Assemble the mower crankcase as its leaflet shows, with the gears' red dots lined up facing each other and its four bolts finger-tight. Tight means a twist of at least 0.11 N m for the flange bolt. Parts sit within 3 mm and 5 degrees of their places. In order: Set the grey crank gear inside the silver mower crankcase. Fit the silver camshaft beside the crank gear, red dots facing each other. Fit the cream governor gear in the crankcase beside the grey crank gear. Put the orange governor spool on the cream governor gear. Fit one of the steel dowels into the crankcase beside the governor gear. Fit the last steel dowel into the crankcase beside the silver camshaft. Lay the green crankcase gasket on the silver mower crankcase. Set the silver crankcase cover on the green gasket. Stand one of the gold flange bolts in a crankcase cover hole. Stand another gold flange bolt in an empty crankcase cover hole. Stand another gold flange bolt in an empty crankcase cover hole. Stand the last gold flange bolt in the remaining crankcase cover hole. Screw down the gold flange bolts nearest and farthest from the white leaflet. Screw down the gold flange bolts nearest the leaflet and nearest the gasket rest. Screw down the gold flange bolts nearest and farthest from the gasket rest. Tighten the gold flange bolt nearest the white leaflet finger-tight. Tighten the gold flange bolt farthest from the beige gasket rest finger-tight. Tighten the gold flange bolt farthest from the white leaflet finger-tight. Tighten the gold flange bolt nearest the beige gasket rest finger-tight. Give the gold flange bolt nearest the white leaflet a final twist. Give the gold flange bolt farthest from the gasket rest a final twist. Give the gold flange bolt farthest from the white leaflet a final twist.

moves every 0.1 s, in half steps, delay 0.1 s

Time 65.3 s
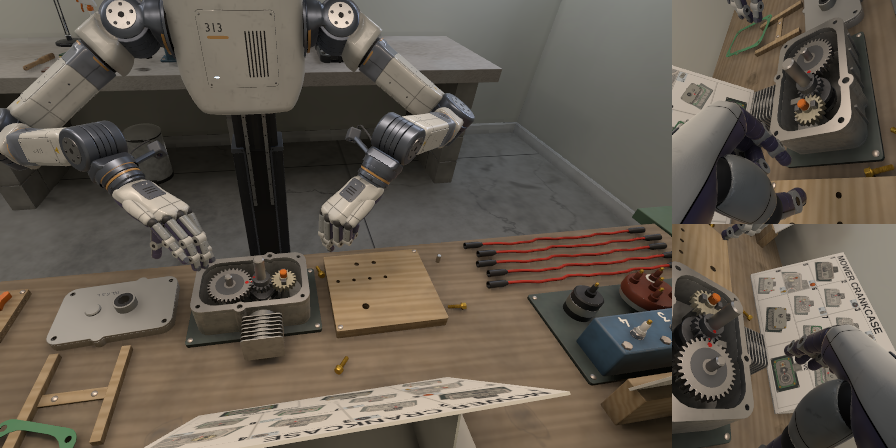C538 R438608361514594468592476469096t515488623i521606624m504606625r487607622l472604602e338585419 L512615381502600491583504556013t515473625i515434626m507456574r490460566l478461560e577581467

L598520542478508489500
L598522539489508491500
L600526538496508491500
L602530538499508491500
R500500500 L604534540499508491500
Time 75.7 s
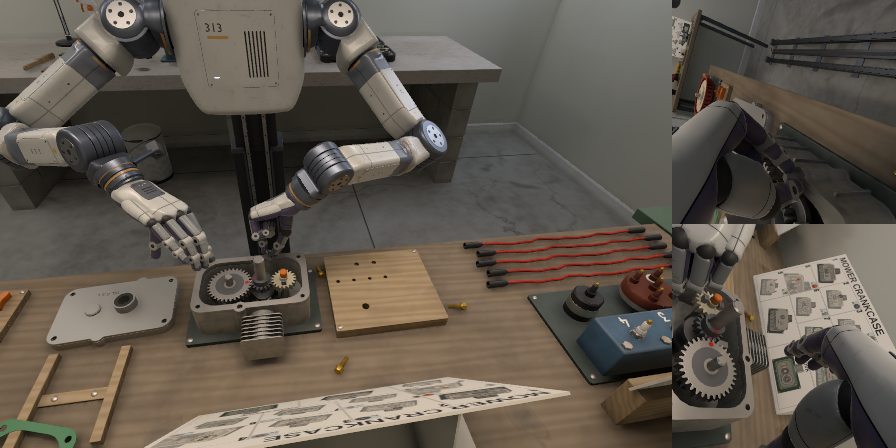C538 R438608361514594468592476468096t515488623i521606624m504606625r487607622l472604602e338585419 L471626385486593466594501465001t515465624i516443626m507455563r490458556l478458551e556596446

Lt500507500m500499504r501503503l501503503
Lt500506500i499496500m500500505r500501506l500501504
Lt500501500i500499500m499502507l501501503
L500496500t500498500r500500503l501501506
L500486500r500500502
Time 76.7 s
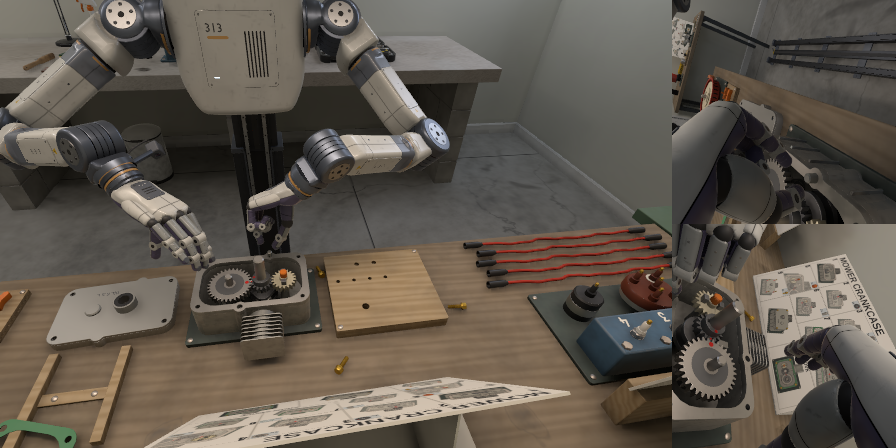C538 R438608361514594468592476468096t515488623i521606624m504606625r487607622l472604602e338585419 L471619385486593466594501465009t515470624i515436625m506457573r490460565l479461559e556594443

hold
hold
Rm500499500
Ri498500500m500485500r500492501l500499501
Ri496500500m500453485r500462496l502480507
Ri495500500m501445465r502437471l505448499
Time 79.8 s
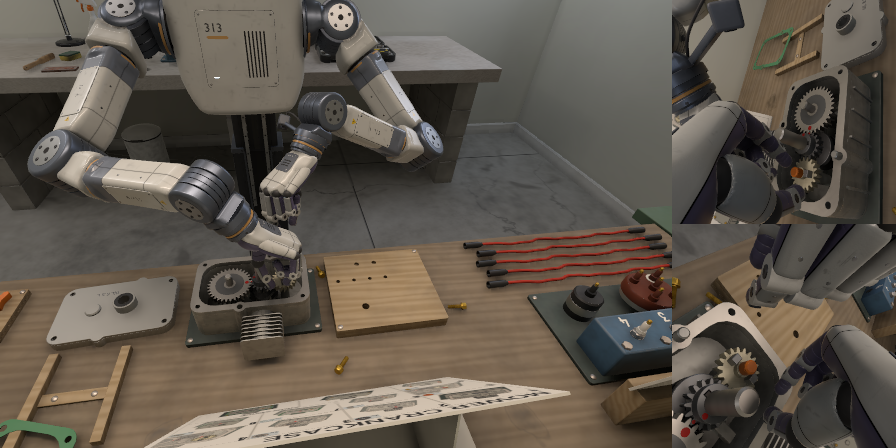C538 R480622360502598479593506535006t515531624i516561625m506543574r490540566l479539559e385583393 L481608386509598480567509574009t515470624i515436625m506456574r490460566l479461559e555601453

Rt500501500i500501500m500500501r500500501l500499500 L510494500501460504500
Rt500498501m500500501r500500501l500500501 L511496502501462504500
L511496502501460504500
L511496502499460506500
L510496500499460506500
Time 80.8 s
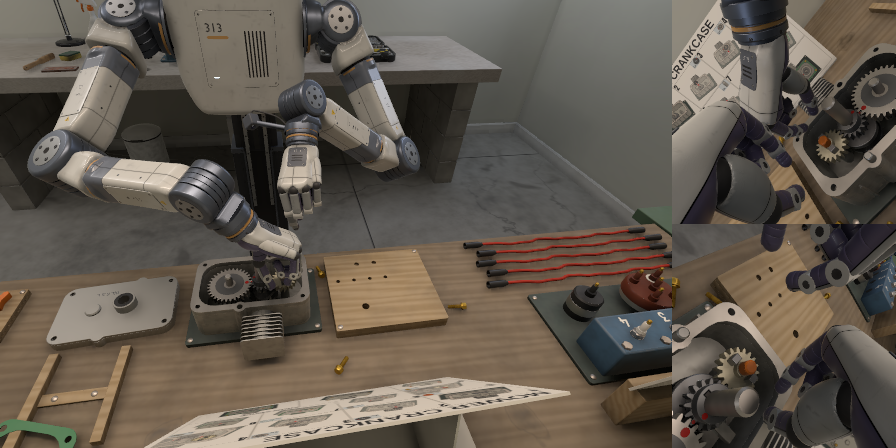C538 R480622360502598479593506535006t515532625i516561625m506544574r490540566l479539560e385583393 L487606387509599486503514599009t515470624i515436625m506456574r490460566l479461559e542610452

L512498499498460504500
L510498500498462504500
L510498500496462505500
L510496500495462503500e425534516
L510498500495460503500e383554538
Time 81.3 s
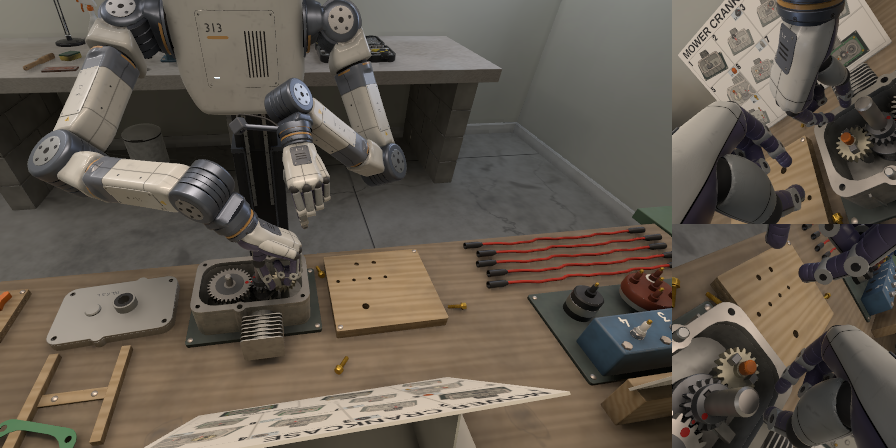C538 R480622360502598479593506535006t515532625i516561625m506544574r490540566l479539560e385583393 L490606387510599486468516593009t515470624i515436625m506456574r490460566l479461559e531614451

L510500503496460505500e368552546
L512500504497460502500e388532535
L513498501497460502500e407518524
L510500500496468501500e434508514
L506500501497484500500
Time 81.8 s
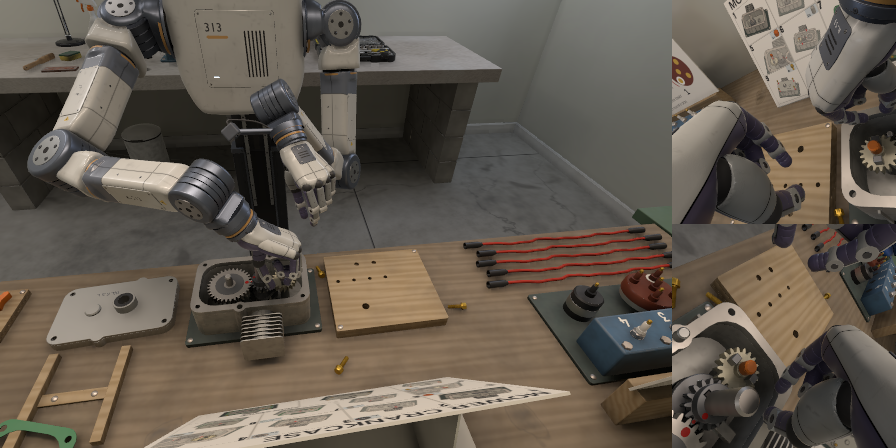C538 R480622360502598479593506535006t515532625i516561625m506544574r490540566l479539560e385583393 L492605387510599487439517577009t515470624i515436625m506456574r490460566l479461559e505622459

hold
L502500499
L502500499500500500500
Rm499498499r500498500l501499500
Rm499501503r500500503l501500502
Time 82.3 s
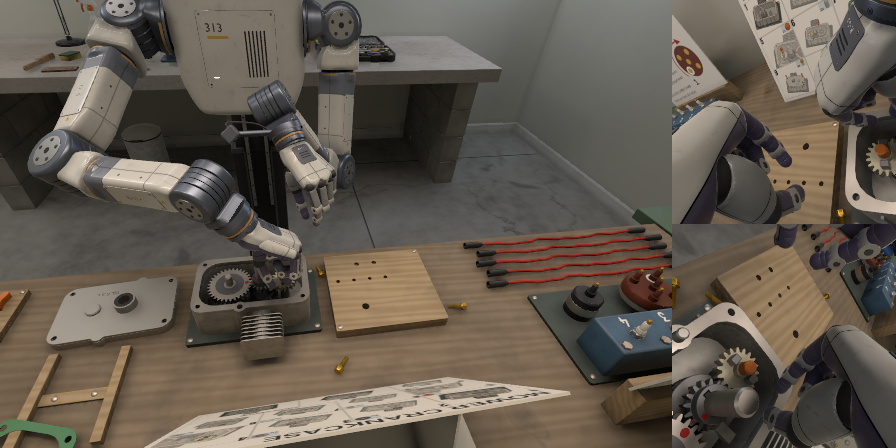C538 R480622360502598479593506535005t515532625i516561625m506543574r490539567l479539560e385583393 L493605387511598487437517576009t515470624i515436625m506456574r490460566l479461559e504622459

Rm499501503r499500503l500500502
Rm500501503r499500503l500500502
Rm500501503r499500503l500500502
Rm500501503r499501503l500500502
Rm499501503r499501503l500500503
Rm499501503r499501503
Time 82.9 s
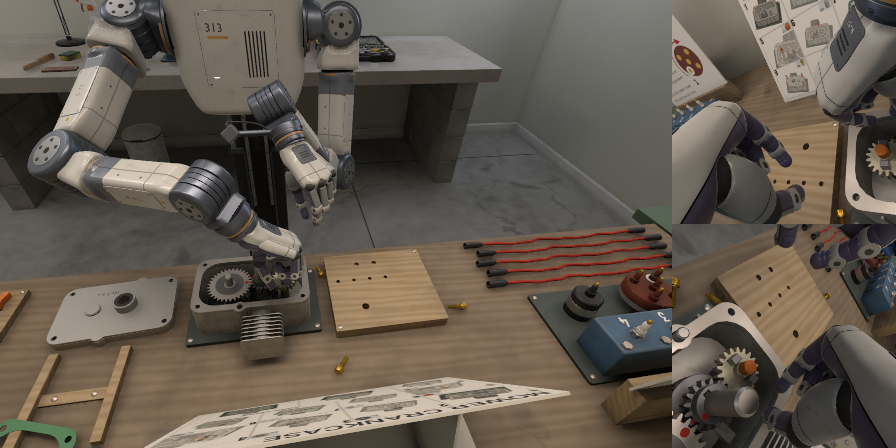C538 R480622360502598479593506535007t515532625i516562625m505545580r489540572l478539564e385583393 L493605387511598487437517576009t515470624i515436625m506456574r490460566l479461559e504622459

Rm500501503r500501503l500500503
Rm500501503r500501503
Rm500501503r500501503l500501503
Rm500501503r500501503
Rm500502503r500501503l500501503
Rm500502503r500501503
Rm500502503r500501503l500501503
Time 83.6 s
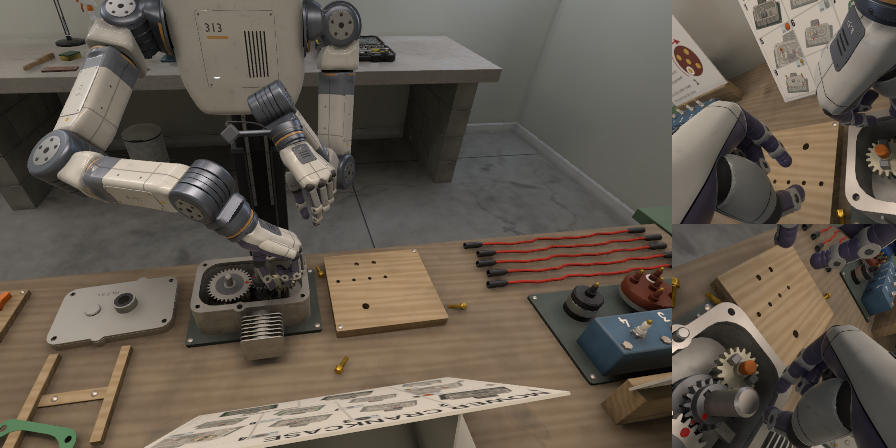C538 R480622360502598479593506535008t515532625i516562625m505547586r488542578l478540569e385583393 L493605387511598487437517576009t515470624i515436625m506456574r490460566l479461559e504622459

Rm500502503r500501503
Rm500502503r500502503l500501503
Rm500502503r500502503
Rm500502503r500502503l499501503
Rm500502503r500502503
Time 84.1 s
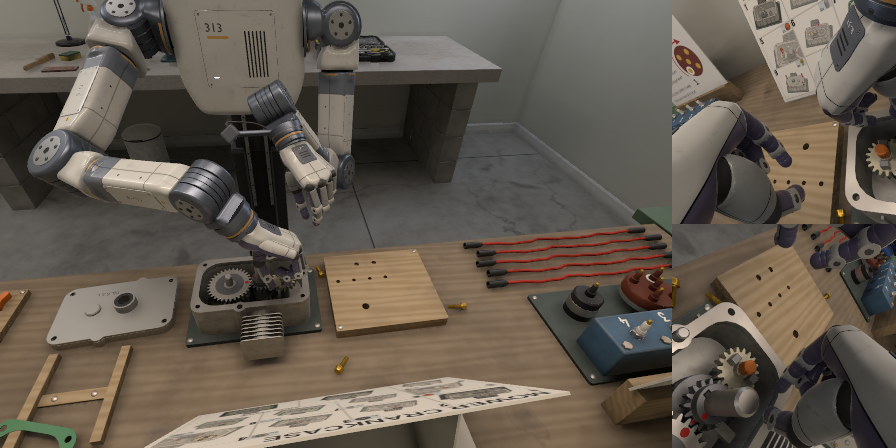C538 R480622360502598479593506535009t515532625i516562625m505550590r488544583l478541573e385583393 L493605387511598487437517576009t515470624i515436625m506456574r490460566l479461559e504622459

Rm500502503r500502503l500501503
Rm500502503r500502503l500501503
Rm499502503r500502503l500502503
Rm500502503r500502503l500502503
Rm500503503r500502503
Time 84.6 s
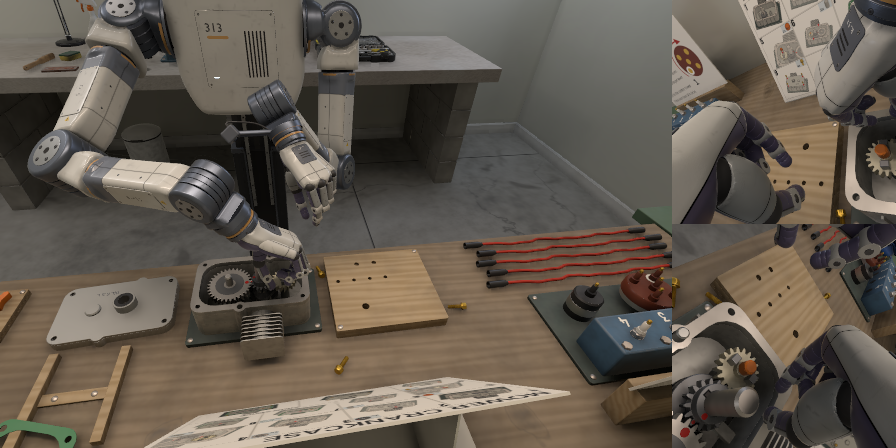C538 R480622360502598479593506535011t515532625i516562625m505553595r488547588l477543578e385583393 L493605387511598487437517576009t515470624i515436625m506456574r490460566l479461559e504622459

Rm500503503r500502503l500502502
Rm500503503r500502503l500502502
Rm500503503r500502503l499502502
Rm500503503r500503503l499502502
Rm500503503r500503503l499502502
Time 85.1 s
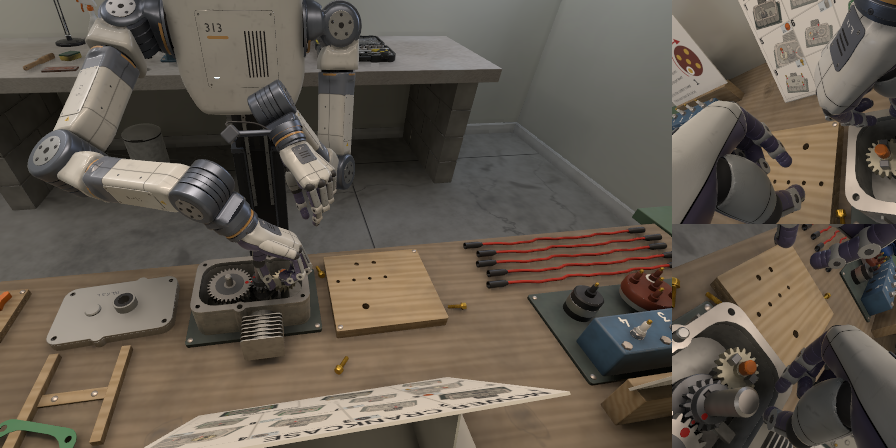C538 R480622360502598479593506535013t515532625i516562625m505556599r488550592l477546581e385583393 L493605387511598487437517576009t515470624i515436625m506456574r490460566l479461559e504622459

Rm500503503r500503503l500502502
Rm500503503r500503503l499502502
Rm500503502r500503503l499502502
Rm500503502r500503503l500502502
Rm500503502r500503502l499502502
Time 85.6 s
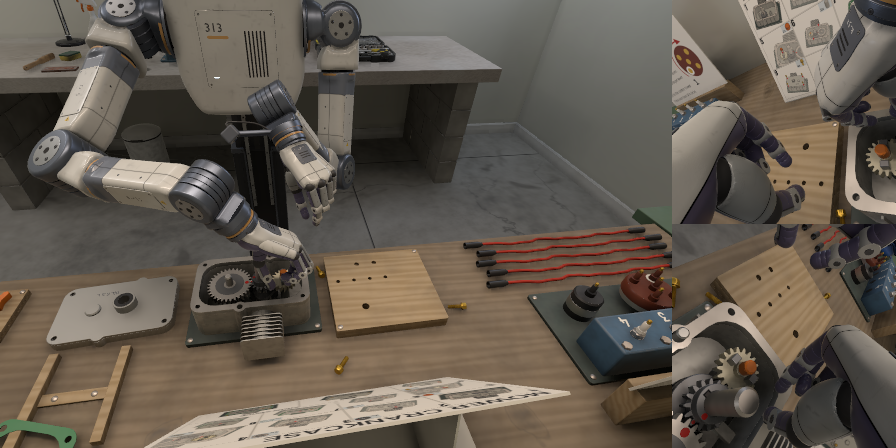C538 R480622360502598479593506535015t515532625i516562625m505561603r488555597l476549584e385583393 L493605387511598487437517576009t515470624i515436625m506456574r490460566l479461559e504622459

Rm500504502r500503502l499502502
Rm500504502r500503502l500503502
Rm500504502r500503502l499503502
Rm500504502r500503502l500503502
Rm500504502r500503502l500503502
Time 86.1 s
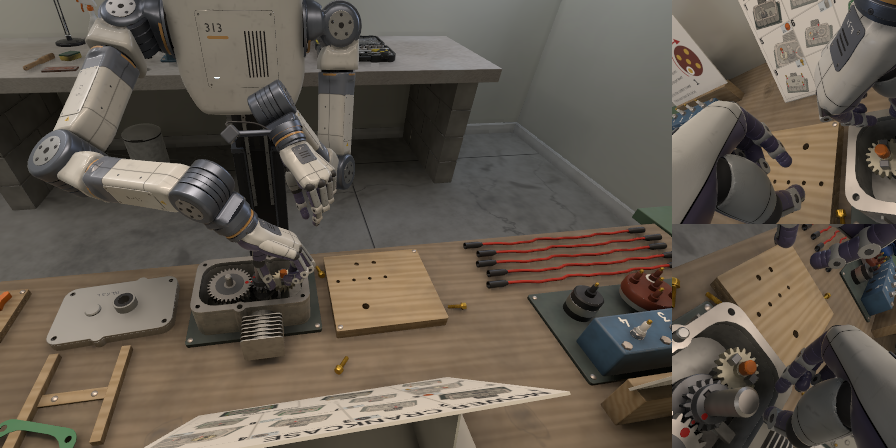C538 R480622360502598479593506535017t515532625i516562625m505567606r488559601l475553587e385583393 L493605387511598487437517576009t515470624i515436625m506456574r490460566l479461559e504622459

Rm500504502r499504502l500503502
Rm500504502r499504502l500503502
Rm500504502r500504502l500503502
Rm500504502r500504502l500503502
Rm500504502r500504502l500503502
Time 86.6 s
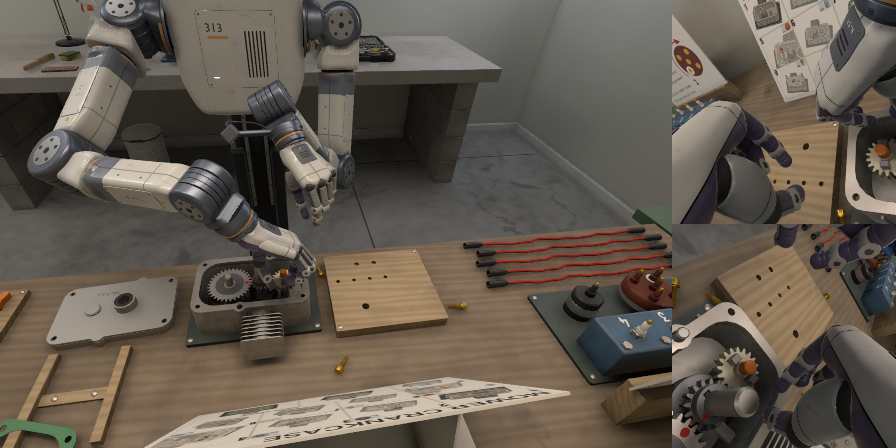C538 R480622360502598479593506535020t515532625i516562625m504572609r488565604l475557591e385583393 L493605387511598487437517576009t515470624i515436625m506456574r490460566l479461559e504622459

Rm500504502r500504502l500503501
Rm501504502r500504502l500503501
Rm501504501r500504502l500503501
Rm500504501r500504501l500503501
Rm500504501r500504501l500503501
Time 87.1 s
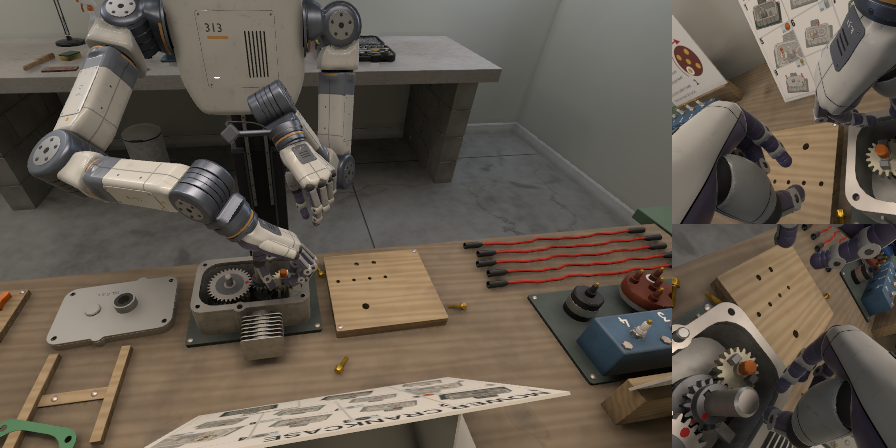C538 R480622360502598479593506535024t515532625i516562625m505579612r488571607l475562593e385583393 L493605387511598487437517576009t515470624i515436625m506456574r490460566l479461559e504622459

Rm500504501r499504501l500503501
Rm500505501r499504501l500503501
Rm500505501r499504501l500503501
Rm500505501r500504501l500503501
Rm500505501r500504501l499504501
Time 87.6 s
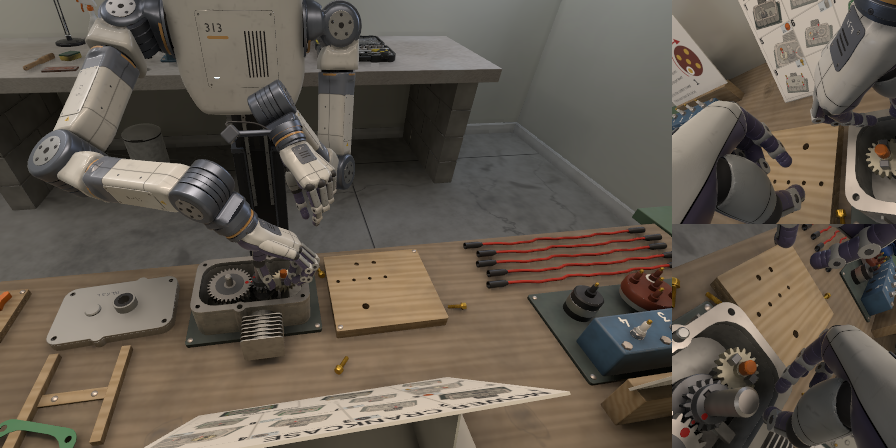C538 R480622360502598479593506535027t515532625i516562625m505586614r487578608l475567594e385583393 L493605387511598487437517576009t515470624i515436625m506456574r490460566l479461559e504622459

Rm500505501r500504501
Rm500505501r500504501l499504501
Rm500505500r500505501l500504501
Rm500505500r500505501l500504501
Rm500505500r500505500l499504501
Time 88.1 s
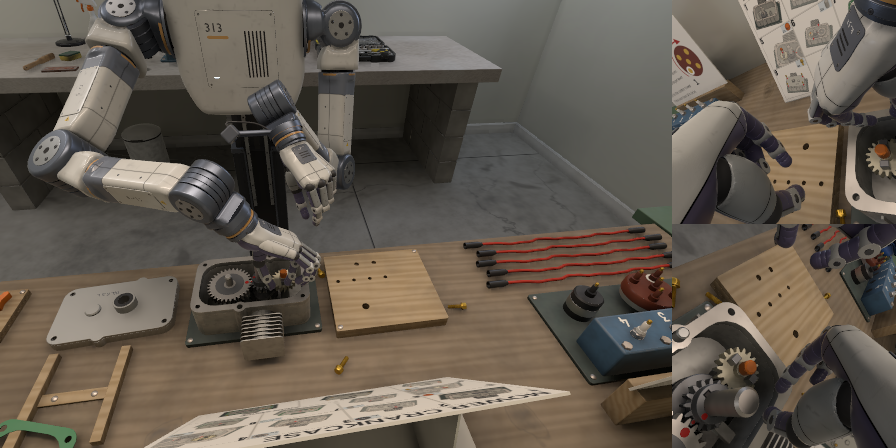C538 R480622360502598479593506535031t515532625i516562625m505594615r487584610l474573596e385583393 L493605387511598487437517576009t515470624i515436625m506456574r490460566l479461559e504622459

Rm500505500r500505500l499504501
Rm500505500r500505500l499504500
Rm500505500r499505500l499504500
Rm500505500r499505500l499504500
Rm500505500r499505500l499504500
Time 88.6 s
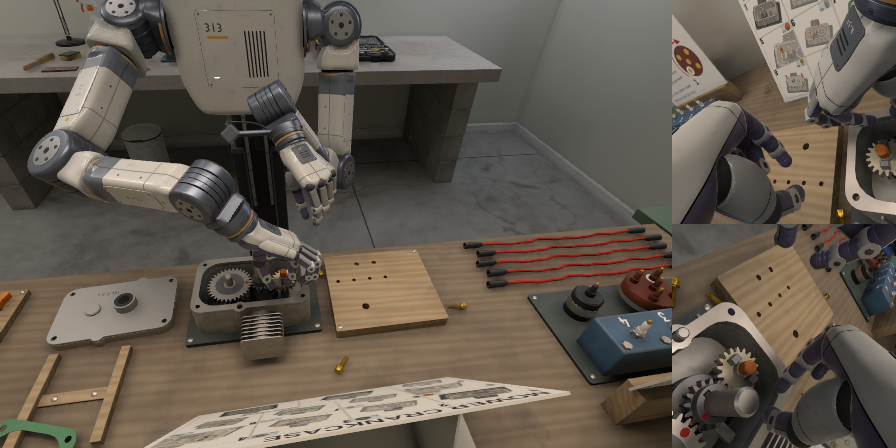C538 R480622360502598479593506535035t515532625i516562625m505601615r486592610l472579597e385583393 L493605387511598487437517576009t515470624i515436625m506456574r490460566l479461559e504622459

Rm500505499r500505500l500504500
Rm500505499r500505500l500504500
Rm500505499r500505500l499504500
Rm500505499r500505499l499504500
Rm500505499r500505499l499504500
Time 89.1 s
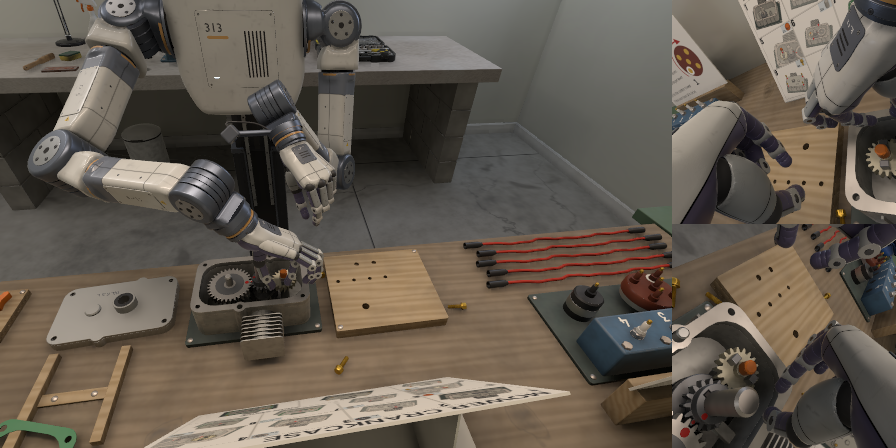C538 R480622360502598479593506535039t515532625i516562625m505609614r486600610l471585597e385583393 L493605387511598487437517576009t515470624i515436625m506456574r490460566l479461559e504622459

Rr500505499l499504499
Rr499505499l499504499
Rm500502500r499504499l499504499
Rr500503500l499504499
Rr500502500l499504499
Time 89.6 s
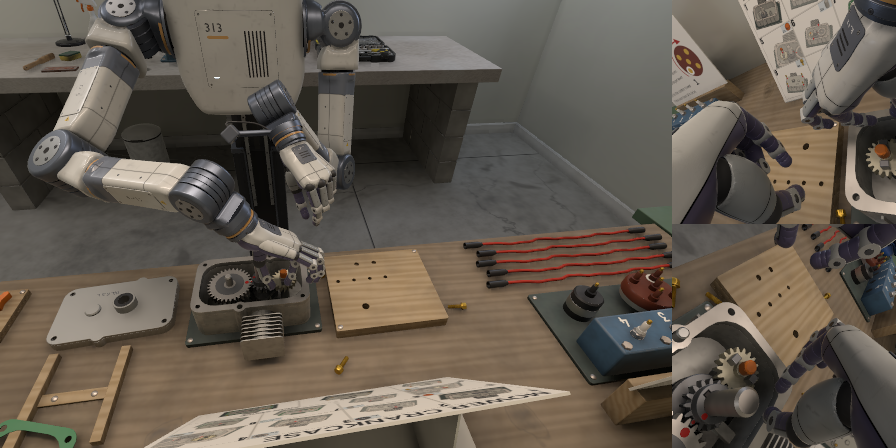C538 R480622360502598479593506535041t515532625i516562625m505614613r485607609l470591596e385583393 L493605387511598487437517576009t515470624i515436625m506456574r490460566l479461559e504622459

Rm500501501r500502500l499504499
Rr500502500
Rm500501501l500502500
Rm500502500l500502500
Rm500502500r500501500
Rm500502500l500502500
Rm500502500r500501500
Rr500501500
Rm500502500r500501500l499502500
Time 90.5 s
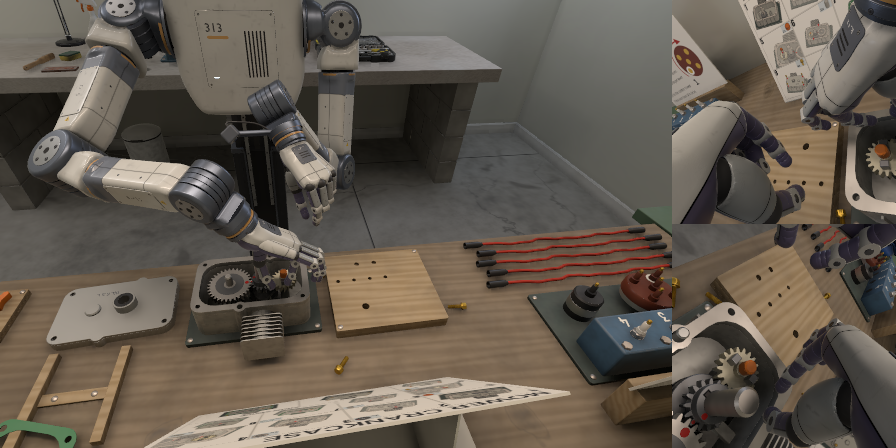C538 R480622360502598479593506535045t515532625i516562625m505621614r485612609l468600595e385583393 L493605387511598487437517576009t515470624i515436625m506456574r490460566l479461559e504622459

Rr500501500
Rr500501500
Rm500502500r500501500l500501500
Rr500501500l500501500
Rr500501500l500501500
Rm500502500r500501500l500501500
Rr500501500l500501500
Rr500501500l500501500
Rm500502500r500501500l500501500
Rr500501500l500501500
Rr500501500l500501500
Rm500502500r500501500l500502500
Rr500501500
Rr500501500
Rm500502500r500501500l499502499
Rr500501500
Rr500501500
Rm500502500r500501500l500501500
Rr500501500
Rm500502500r500501500
Rm500502499r500501500l500501500
Rm500502499r500501500
Rr500501500l500501500
Rm500501500r500501500l500501500
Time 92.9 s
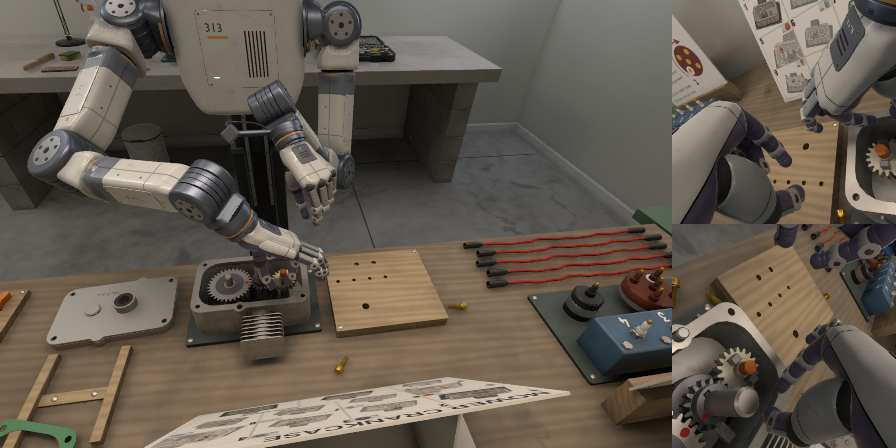C538 R480622360502598479593506535051t515532625i516562625m505633613r485620609l466610594e385583393 L493605387511598487437517576009t515470624i515436625m506456574r490460566l479461559e504622459

Rm500501500r500501500l500501500
Rm500501500r500501500l499502499
Rm500501500r500501500
Rm500501500r500501500
Rm500501500r500501500l500501500
Rm500502500r500501500l500501500
Rr500501500
Rm500502499r500501500l500502499
Rm500502499r500501500
Rm500502499r500502500
Rm500502499l499501499
Rm500502499r500502500
Rr500502499
hold
Rm500501500r500502499
hold
R500506500m500501500
R500518500m500502499r500501500
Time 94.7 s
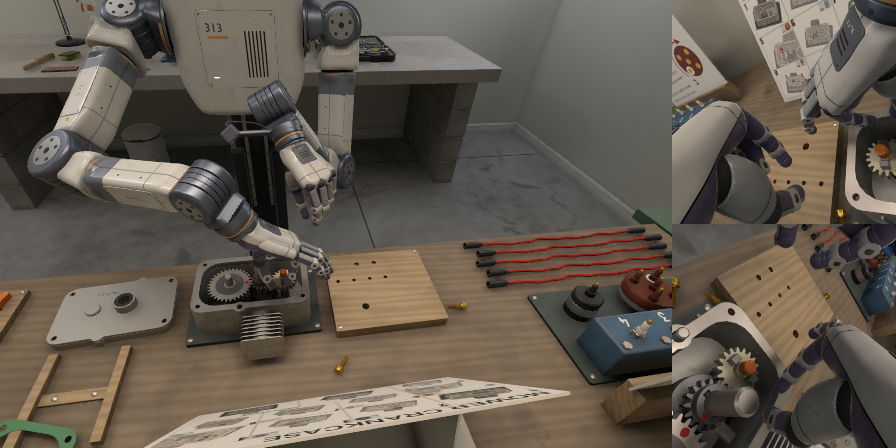C538 R480622360502598479593506535054t515532625i516562625m505640611r484626608l464613591e385583393 L493605387511598487437517576009t515470624i515436625m506456574r490460566l479461559e504622459

R500528500499502498500
R500530500m500502499r500501500
R499528498502502499500m500502499r500501500
R500524497r500501500
R499522498m500502499r500502500
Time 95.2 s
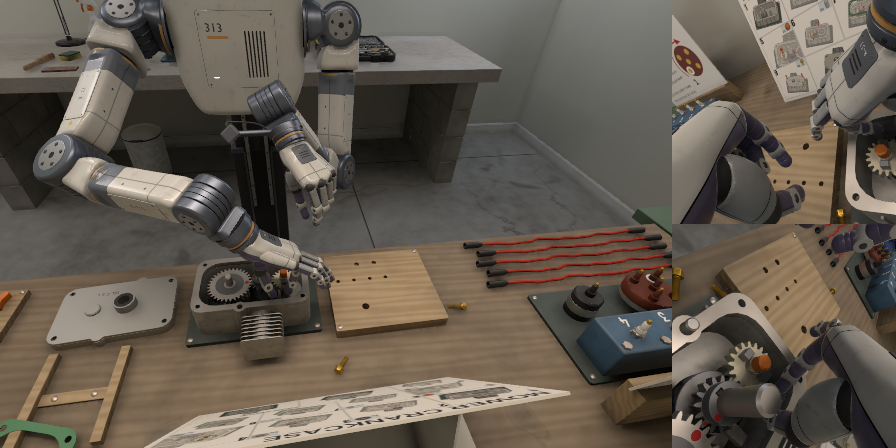C538 R480629360502598479594505534055t515532625i516562625m505643610r484628608l464613591e385586394 L493605387511598487437517576009t515470624i515436625m506456574r490460566l479461559e504622459

R500520500m500502499r500502499
R500518500m500502499r499502499
R502518499m500502499r499502499
R500516497m500502499
R499516498m500502498r500502499
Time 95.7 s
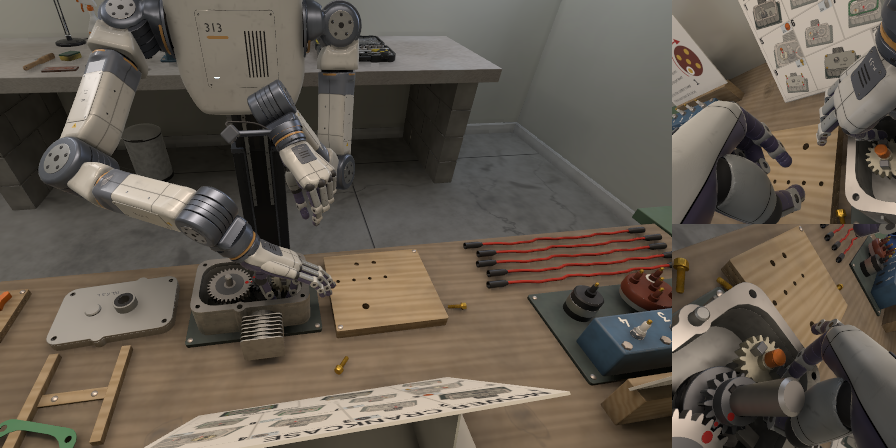C538 R480634359502598479594505534057t515532625i516562625m505647608r483631607l464613591e386588396 L493605387511598487437517576009t515470624i515436625m506456574r490460566l479461559e504622459

R500514500m500502498
R500514500m500502498r500502499
R500510500m500501499
hold
Rm500501500r500501499
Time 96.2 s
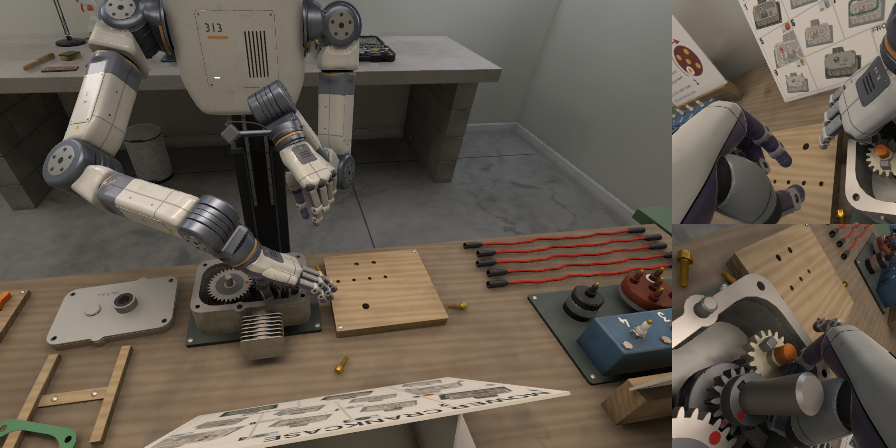C538 R480637359502598480594505534059t515532625i516562625m505650605r483634605l464613591e386589396 L493605387511598487437517576009t515470624i515436625m506456574r490460566l479461559e504622459

Rr500501499
Rm500501500
Rm500502498
R497504500m500503497
R499508498m500503497
R499510498
R500508500
R500506500
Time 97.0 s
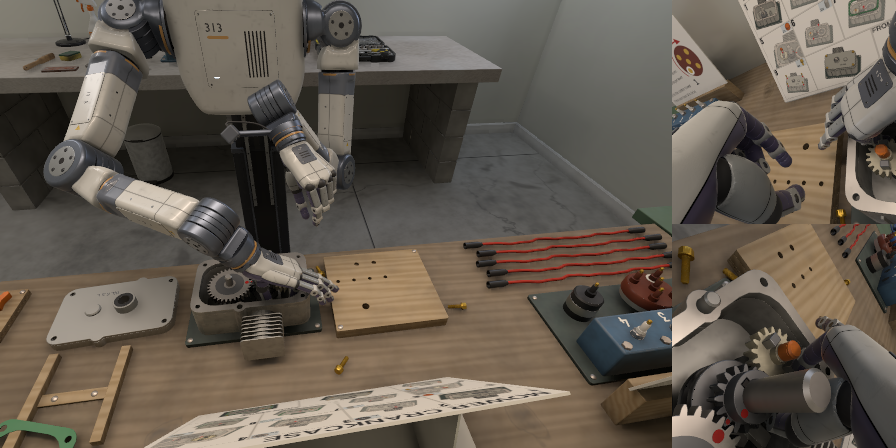C538 R480638359502598480594505534061t515532625i516562625m504653602r483634605l464613591e386590397 L493605387511598487437517576009t515470624i515436625m506456574r490460566l479461559e504622459

R500506500
R500506500
R500506500
hold
hold
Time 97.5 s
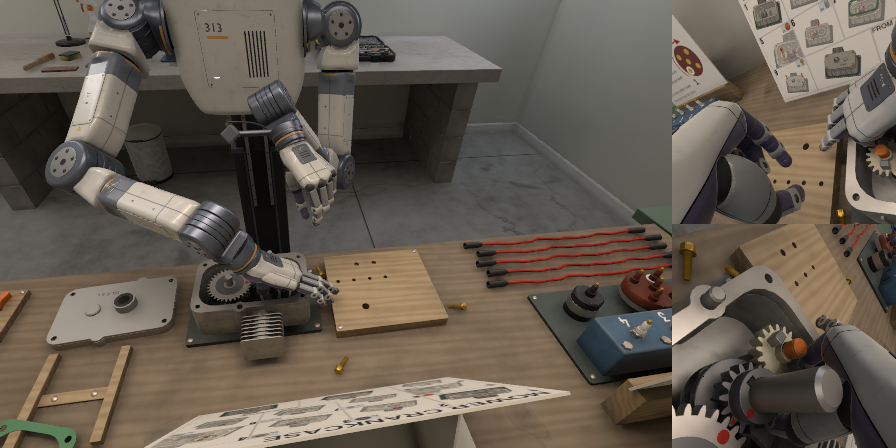C538 R480639359502598479594505534061t515532625i516562625m504653602r483634605l464613591e387590397 L493605387511598487437517576009t515470624i515436625m506456574r490460566l479461559e504622459

hold
R497502500499500498500
R497504500499500496500
hold
Rt500499500
hold
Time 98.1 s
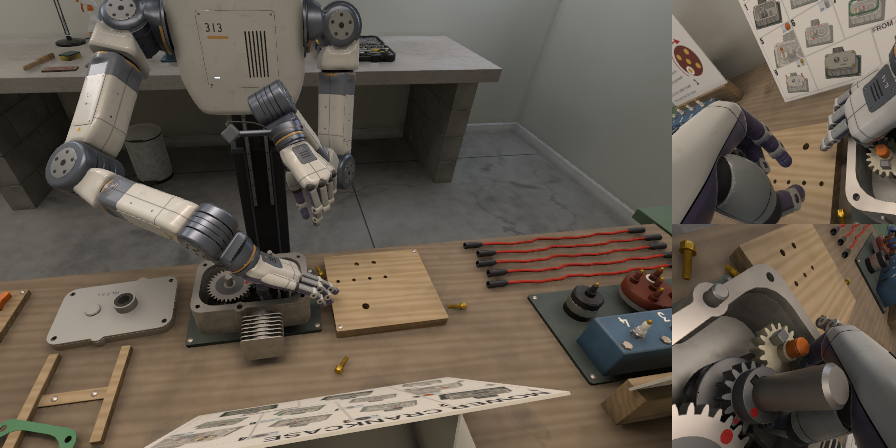C538 R480640359504598479594504534060t515532624i516562625m504653602r483634605l464613591e386591397 L493605387511598487437517576009t515470624i515436625m506456574r490460566l479461559e504622459

hold
Rt500495500i502497500
hold
Ri501497500
R497502500
L497500500
Rt500497501
hold
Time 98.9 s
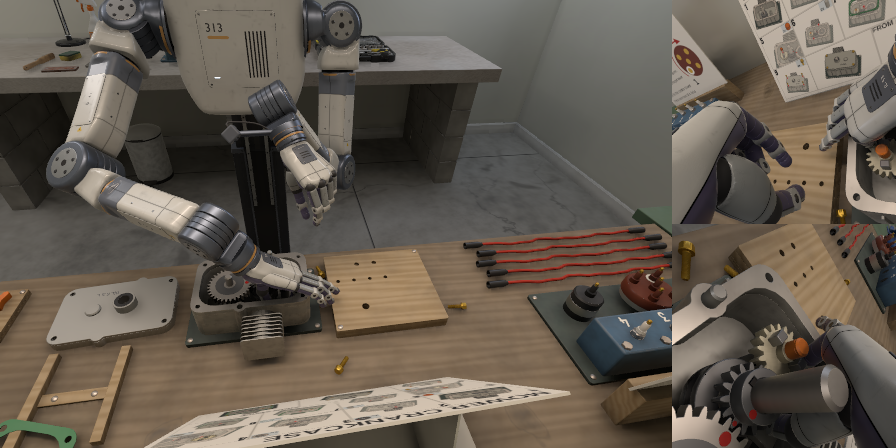C538 R481640359504598479594503534061t515531624i517560626m504653602r483634605l464613591e386591397 L493605387511598487437517576009t515470624i515436625m506456574r490460566l479461559e504622459

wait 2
Rt499495500i501501500
Ri501503500
hold
Ri501502500
Ri501500500
Ri501498500
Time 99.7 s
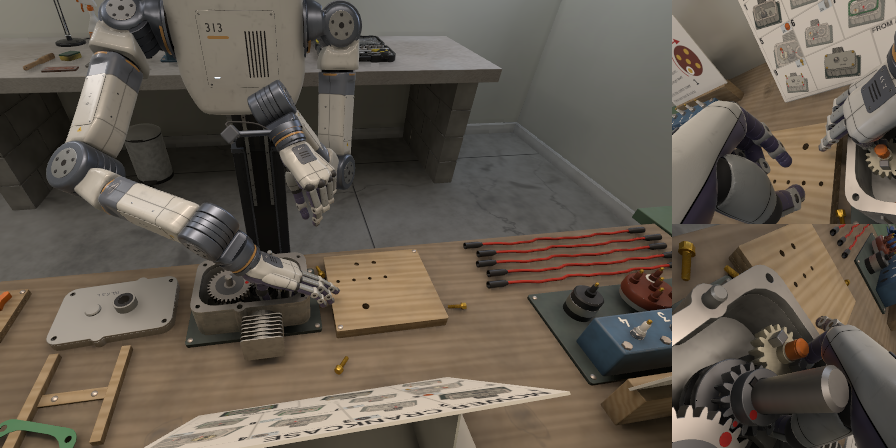C538 R481640359504598479594503534063t515531624i518563626m504653602r483634605l464613591e386591398 L493605387511598487437517576009t515470624i515436625m506456574r490460566l479461559e504622459

R496502498500500500500i501496499
Ri501495499
Ri501495499
hold
Ri501500500
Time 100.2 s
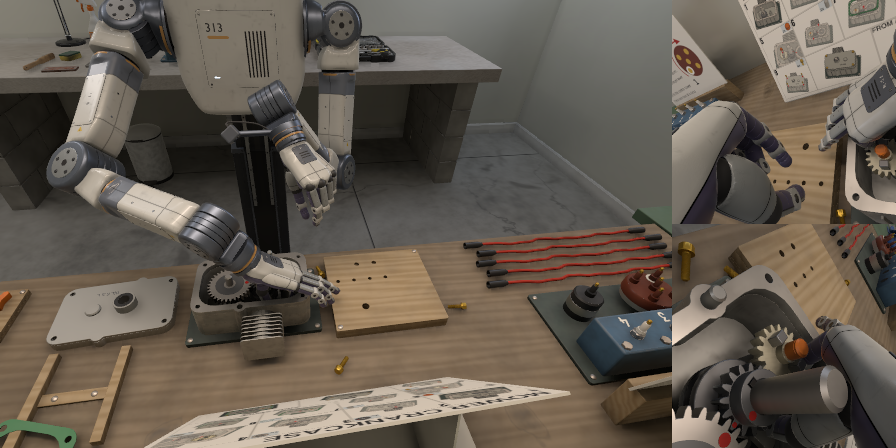C538 R481640359504598480594504534061t515530624i519558625m504653602r483634605l464613591e386591397 L493605387511598487437517576009t515470624i515436625m506456574r490460566l479461559e504622459

Ri501502501
Ri501504501
R496500501i501503501
R497498500i501502500
R500494500i501501500
R500490500i501499500
